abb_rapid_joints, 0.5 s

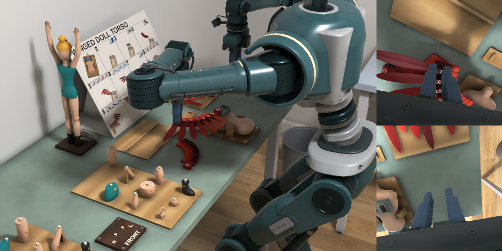R joints 80 55 -80 132 87 -96 76, 334 -187 139, 0 0 -100, 0 -100 0, 22. L joints 87 42 -96 121 -97 85 -89, 372 135 91, 1 1 -100, 21 -98 -1, 11. Torso joints 313. Base. Camera -338 1396 909, 41 -76 -50, -88 -47 1
T_ROB_R: MoveAbsJ [80.5,55.0,-79.6,131.7,87.5,-95.6,76.2], vmax, fine, tool0;
T_ROB_R: g_MoveTo 21.7;
T_ROB_L: MoveAbsJ [86.5,42.2,-95.8,120.6,-97.1,84.6,-88.8], vmax, fine, tool0;
T_ROB_L: g_MoveTo 10.8;
Set_torso [312.9];
Set_base [0.0,0.0,0.0];

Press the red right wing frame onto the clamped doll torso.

T_ROB_R: MoveAbsJ [80.4,55.0,-79.6,131.7,87.4,-95.5,76.2], vmax, fine, tool0;
T_ROB_L: MoveAbsJ [86.6,42.5,-95.5,120.9,-97.0,84.4,-88.8], vmax, fine, tool0;
T_ROB_L: g_MoveTo 21.8;
Set_base [-0.2,0.2,0.0];
